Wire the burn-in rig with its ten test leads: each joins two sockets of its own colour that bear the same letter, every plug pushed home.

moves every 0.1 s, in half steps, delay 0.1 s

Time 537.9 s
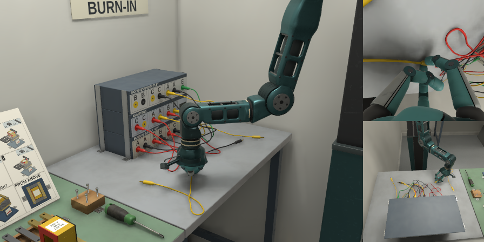C520 R509648524505582557507443582019t500530606i510506650m489506650e572582515

R513470556515484499500
R510460555516480501500
R502452553521472501500
R496450551523466502500
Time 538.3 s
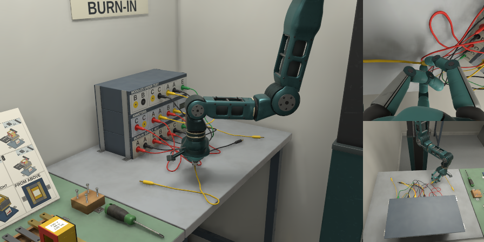C520 R511642535497576565498435576019t500529606i510506650m489506650e578583517

R492450547521462503500
R487452545520458504500
R479452542516456505500
R470452538509456504500
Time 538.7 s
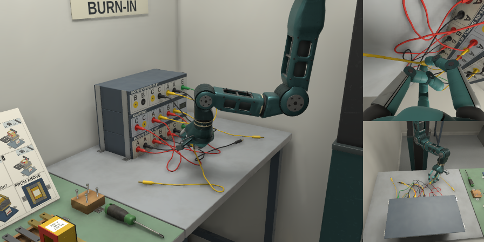C520 R509630546476565572479424561019t500530606i510506650m489506650e585584517

R461452538503456505500
R455456536501458506500
R448466535498462505500
R444476535496468504500
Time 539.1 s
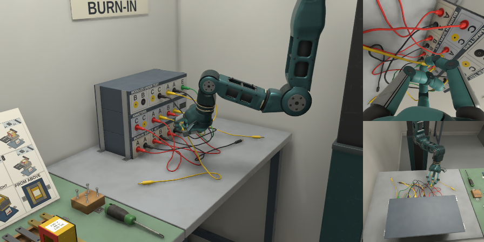C520 R500620554450561562465421549019t500530606i510506650m489506650e587584518

R439482535487472502500
R437490531480476496500
R444500522474480484500
R453512508471482474500
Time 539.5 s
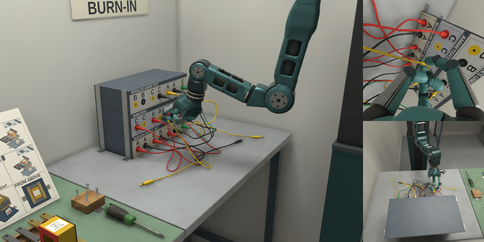C520 R487616561438565544455425548019t500530606i510506650m489506650e575582523

R457522508475488477500
R460528513482492482500
R476518510492496488500
hold
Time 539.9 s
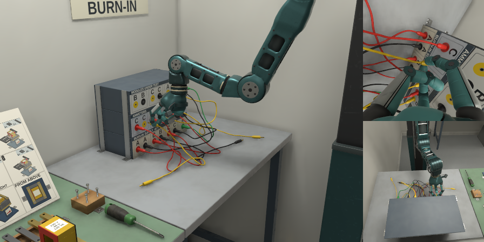C520 R477621563447581524438443554019t500530606i510506650m489506650e556576532

hold
hold
hold
hold
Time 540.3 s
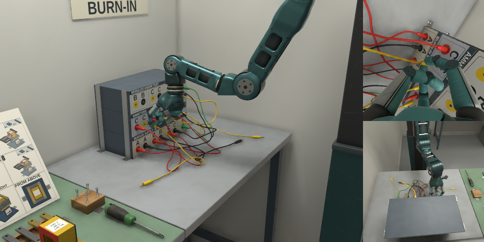C520 R476621563448582524437445554019t500529606i510506650m489506650e555575533

R498502501
hold
hold
hold
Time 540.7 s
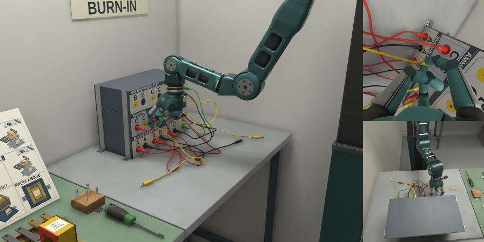C520 R476622563448582524437445555019t500530606i510506650m489506650e555575533

R498500501
R496500502497500499500
R496498502
R497498504500500500500
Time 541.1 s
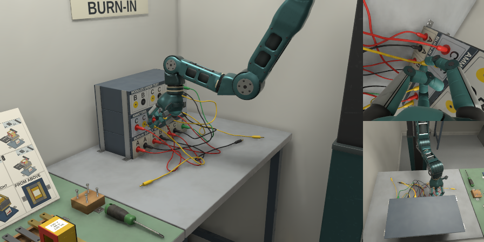C520 R476622563448582523437445555019t500530606i510506650m489506650e554575533

hold
hold
hold
hold
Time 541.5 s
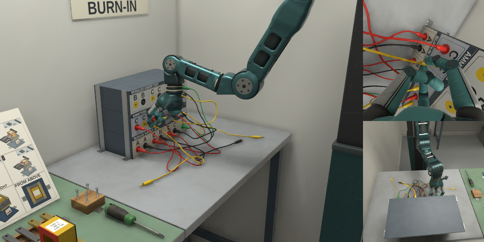C520 R476622564448582523437445555019t500530606i510506650m489506650e554575533

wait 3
R498498501
R496500502
R496500502
R496500502
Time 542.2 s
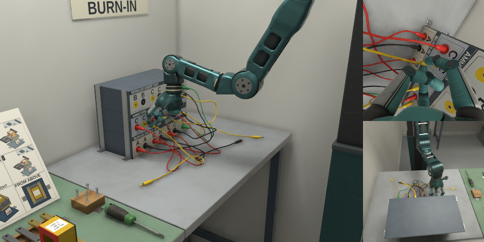C520 R475622564448582523437445555019t500529606i510506650m489506650e553574533

hold
R498500501
hold
hold
R501500502
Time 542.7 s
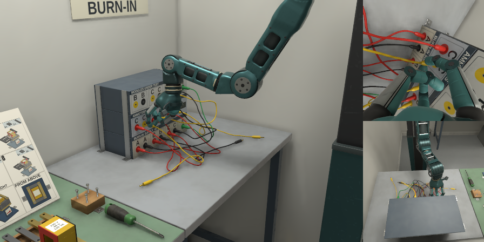C520 R474621564448582523437445555019t500530606i510506650m489506650e553574534

R499502503
hold
R498500501
hold
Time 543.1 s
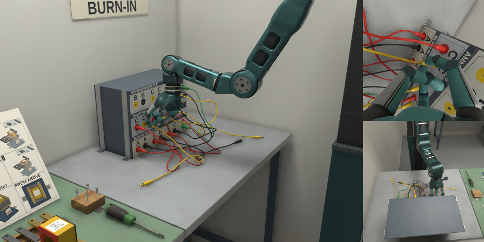C520 R474622565448582523437445555019t500530606i510506650m489506650e553574534

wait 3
R498500501
R496500502
hold
hold
R499500503
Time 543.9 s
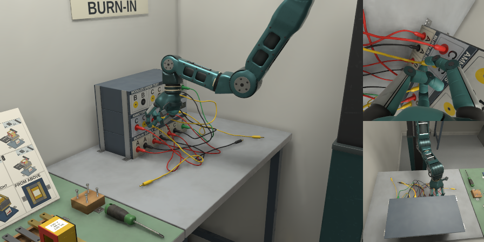C520 R474622565448582523437445555019t500530606i510506650m489506650e552574534

hold
R499502503
hold
hold
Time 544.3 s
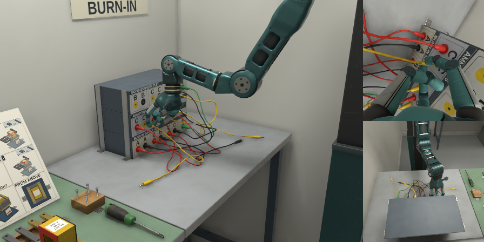C520 R474622565448582523437445555019t500529606i510506650m489506650e552574534

R498500501
R496498500
hold
hold
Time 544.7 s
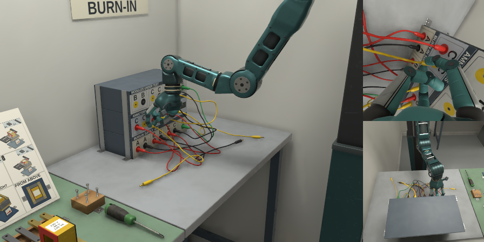C520 R474622565448582523437445555019t500530606i510506650m490506650e552574534

hold
R495500503
R494500505
R491500509
R489500510
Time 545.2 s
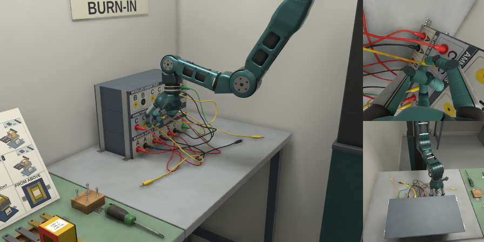C520 R474622565449583523437445555019t500530606i510506650m490506650e552574534

R488498508
hold
hold
hold
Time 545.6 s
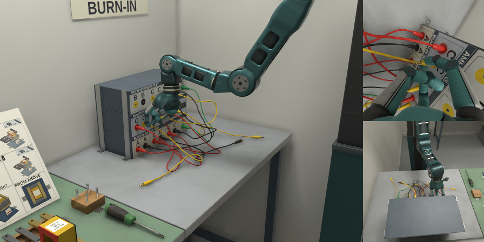C520 R473622565449583523437445555019t500530606i510506650m490506650e551573535

Ri496498496m504498496
Ri511506498m489506498
hold
Ri513507500m487507500
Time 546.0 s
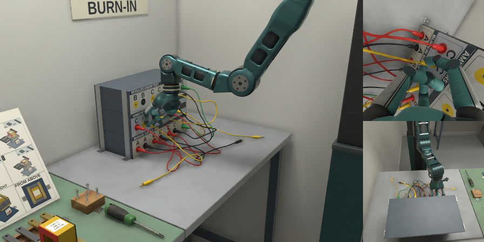C520 R472621566448582523437445555021t500530606i511506648m489507648e551573535

Ri504502503m496502503
R502500499i498499504m502499504
Rm505497503
Ri496498501
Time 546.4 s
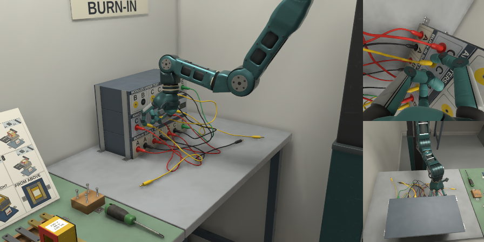C520 R472622566448582523437445555036t500529606i521512651m479512651e550573535

hold
Ri499499500
hold
hold
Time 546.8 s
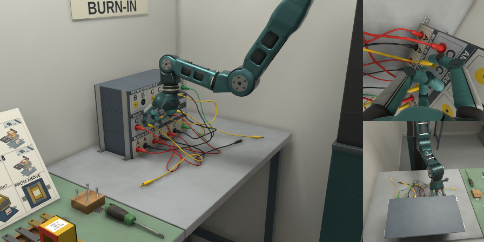C520 R472622566448582523437445555030t500530606i517510652m483510652e551573535

R512508492507500510500
R520512486513500518500
R517508489509500513500
R507500496
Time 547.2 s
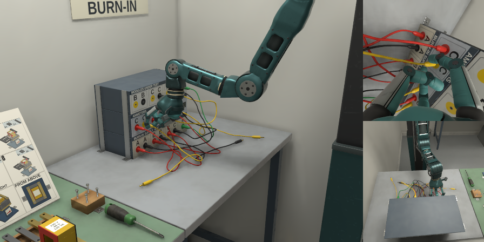C520 R475623564442577528441437552030t500530606i517510652m483510652e557576532

hold
hold
hold
hold
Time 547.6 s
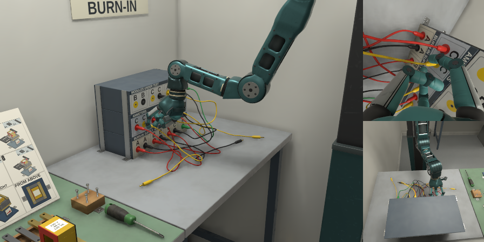C520 R475623564441576528442437551030t500530606i517510652m483510652e558577531

Ri483490494m518490492
Ri479488487m521488487
Ri479488487m520488487
Ri479488484m520488484
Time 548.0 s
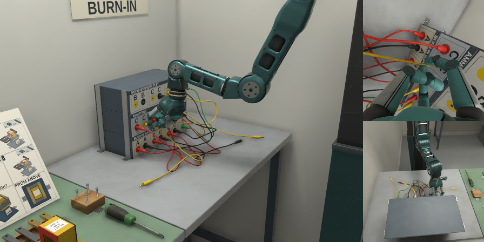C520 R475623564441576528442437551017t500530606i510506649m491505649e558577531

Ri479488484m520488484
hold
hold
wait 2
R490498507
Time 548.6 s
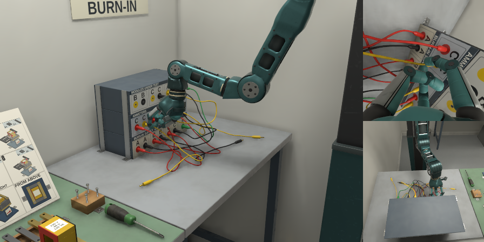C520 R475623564442576528442437551017t500530606i509505649m491505648e558577531

R479496513
R473494518
R469492522502500504500
R469492522
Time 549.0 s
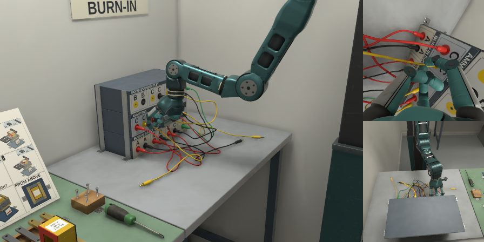C520 R474624565443577527441438552016t500529606i509505649m492505648e556576532

R473496518
hold
hold
hold
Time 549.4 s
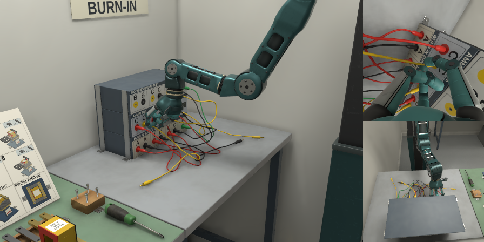C520 R473623565443577527441438552017t500530606i509505648m492505647e555575533

R481496512
R490498507
R495498503
R498500501
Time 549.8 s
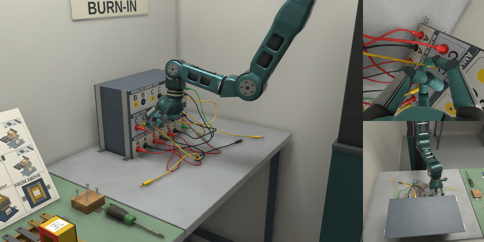C520 R473623565442577527441437552016t500529606i509505648m492505647e556576532

hold
R499500503
hold
hold
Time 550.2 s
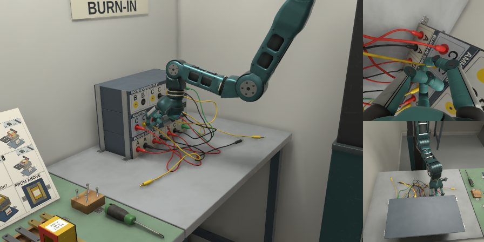C520 R473623565441576527442437551017t500530606i509505649m492505648e557576532

Ri510506498m488507499
Rm489506498
Ri511506498m489506498
Ri510505501m490505502
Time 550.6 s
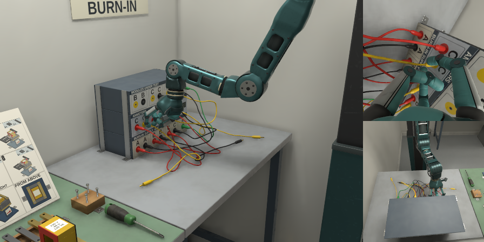C520 R473623566441576528442437551028t500530606i516509646m484509646e557576532

Ri502501504m498501505
R501500497i497498504m503498504
Ri495497504m504497504
Ri497498503
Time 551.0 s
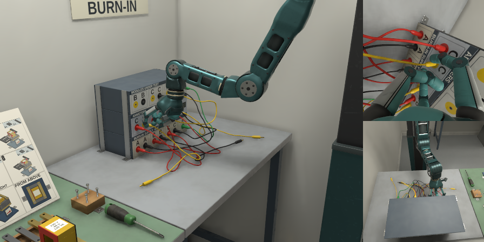C520 R473623565441576528442437551033t500529606i519511650m481511650e557576532

Rm501499502
hold
hold
R518476478508494503500
R530456453517486507500
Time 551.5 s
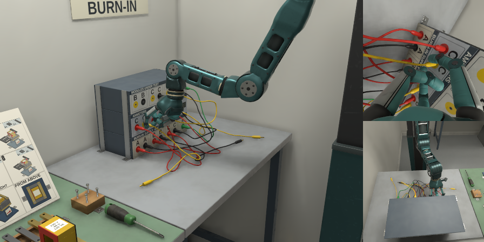C520 R473623565441576528442437551030t500530606i518510653m483510652e557576532

R528468439515478508500
R518492437510470506500
R507504443507466505500
R501506448506464504500
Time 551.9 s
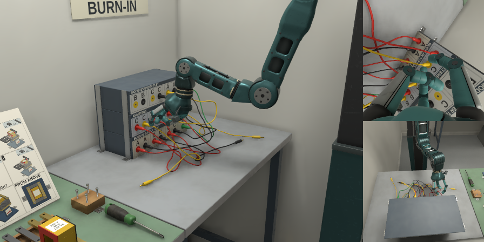C520 R479617553433570525439429535030t500530606i517510653m483510652e567580525

R500508451505464502500
R501508453503464501500
R501510457502466499500
R500514460503466496500
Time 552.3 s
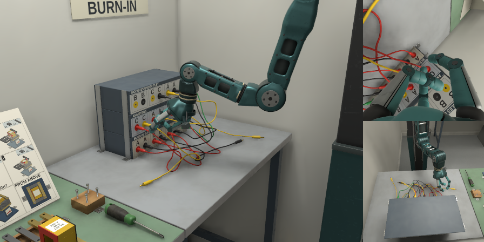C520 R479619542427568509433427514030t500530606i517510653m483510652e571582522

R499520462504466494500
R498524465503466492500
R499526467504464491500
R499530467504464491500
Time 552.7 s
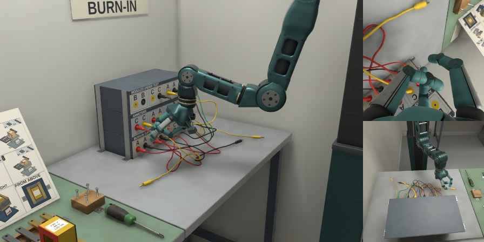C520 R479623533430571491429430495030t500530606i517510653m483510652e570581522

R497530468504466491500
R495530469505466493500
R495534469505466493500
R493534468504466491500
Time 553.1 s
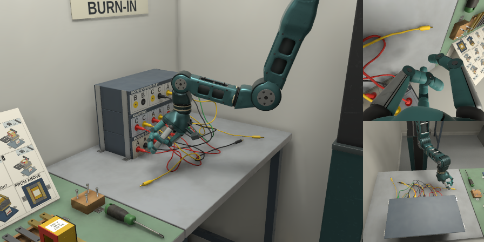C520 R478630525439576476429435473030t500529606i517510653m483510652e566580522

R492536466504466491500
R491538469505468493500
R491542469505468493500
R492540470505468493500
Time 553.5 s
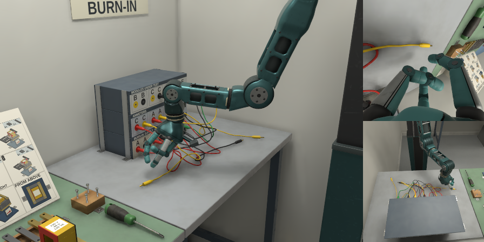C520 R477638518452580465435440453030t500530606i517510653m483510652e559578521

R495526480504480496500
hold
hold
hold
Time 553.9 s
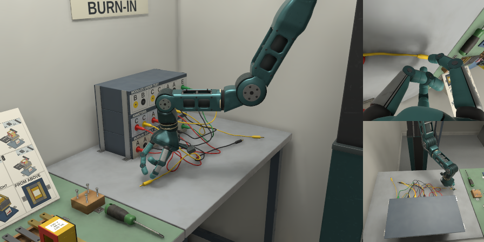C520 R476644513460583461441444442030t500529606i517510653m483510652e554576520

hold
R498516501500502500500
R497532499
R497530499500502500500
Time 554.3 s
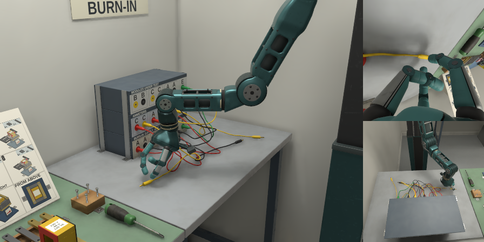C520 R476645513460583461441444442030t500530606i517510653m483510652e553576520

R500518500
R500508500
R500504500
R500502500
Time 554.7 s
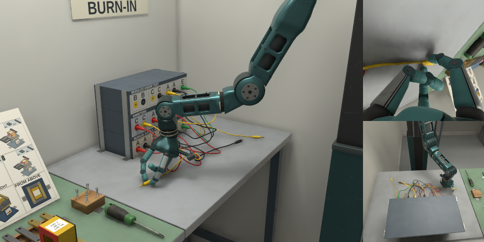C520 R476650513460583461440444443030t500530606i517510653m483510652e552576520

hold
hold
hold
Ri482490493m518490493
Ri478487486m522487486
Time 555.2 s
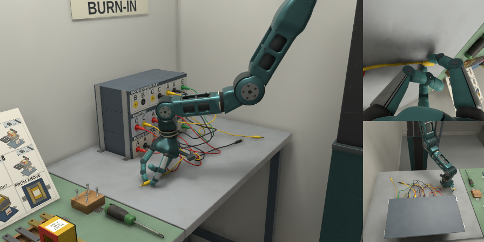C520 R476650513460583461440444442030t500529606i517510653m483510652e552576520

Ri478488485m521488485
Ri479488484m521488484
hold
hold
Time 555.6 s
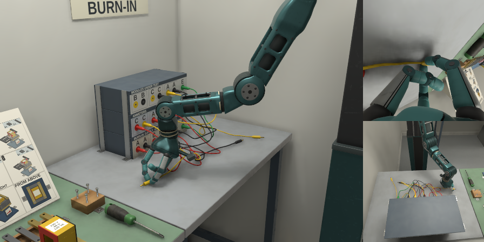C520 R476650513460583461440444442019t500530606i511506650m490506650e552576520

hold
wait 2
R500494500
R500486500
R500478500
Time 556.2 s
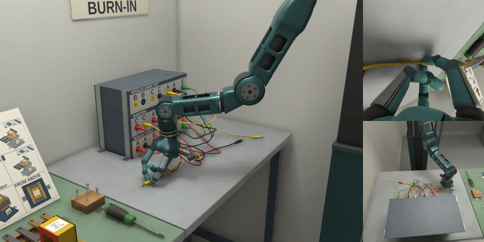C520 R476650513460583461440444442019t500530606i511506650m490506650e552576520

R503472501
R513474507496504504500
R525478514491508509500
R534468519490514512500
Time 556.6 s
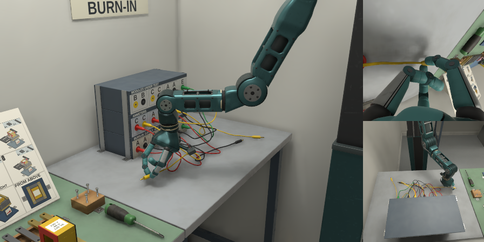C520 R477644514458582461440443444019t500530606i511506650m490506650e555577521

R538456521490520512500
R538458519490524512500
R535470516493524508500
R521484510496516504500
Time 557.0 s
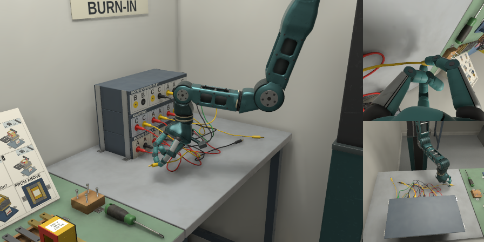C520 R484636518446575462439434457019t500530606i511506650m490506650e570581521

hold
hold
hold
hold
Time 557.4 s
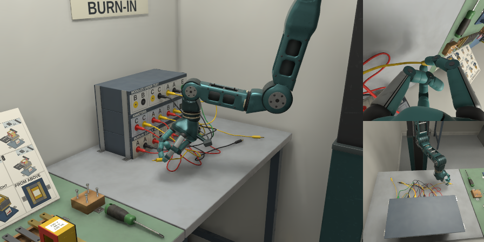C520 R487634519442573465437432463019t500530606i511506650m490506650e574582520

hold
B496500500
B484500500
B468500500
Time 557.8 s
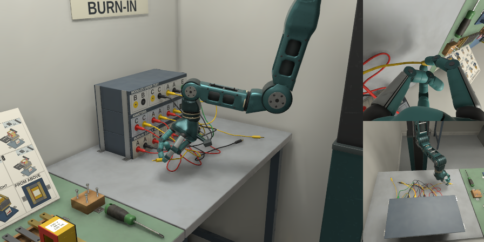C520 R487634519442573465437432463019t500529606i511506650m490506650e574582520

B456500500
B450500500
B450500500
B458500500
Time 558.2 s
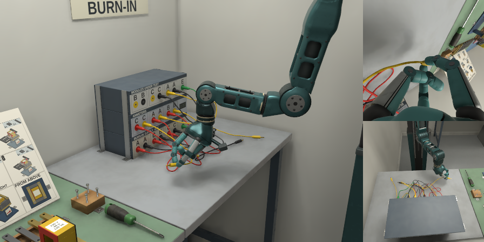C520 R498634511442573464437432463019t500530606i511506650m490506650e588582510

B472500500
B489500500
hold
hold
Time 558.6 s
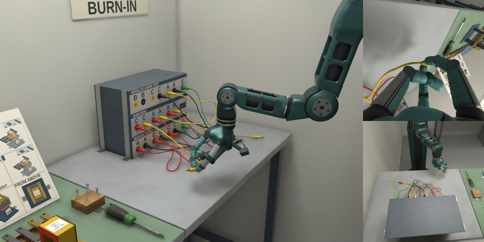C520 R513633501441573465438432462019t500530606i511506650m490506650e599582502

hold
hold
hold
hold
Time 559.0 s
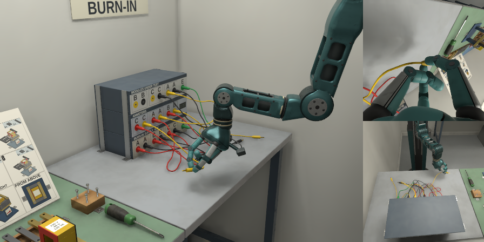C520 R511634502442573465437432462019t500530606i511506650m490506650e599582503

hold
hold
hold
hold
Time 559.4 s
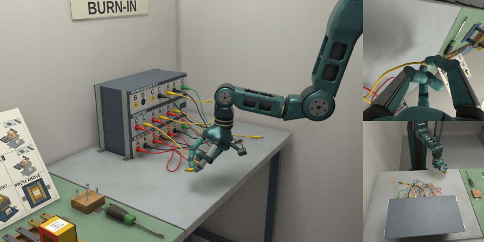C520 R512634502442573465437432462019t500530606i511506650m490506650e599582503

R514484515496514509500
R524470535493526517500
R526466543492530520500
R520466544493530517500
